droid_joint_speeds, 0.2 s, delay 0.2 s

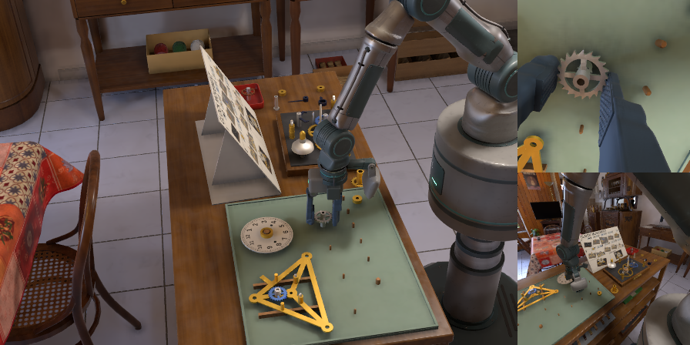R joints -30 39 112 0 28 -60, 467 249 39, 0 0 -100, -100 0 0, 46. Torso joints 165. Base. Camera 555 1607 1242, 5 -79 -61, -100 -3 -5

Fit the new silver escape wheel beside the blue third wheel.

[0.00, -0.23, 0.01, 0.00, 0.22, 0.04, 0.60, 0.000, 0.000, 0.000, 0.00]
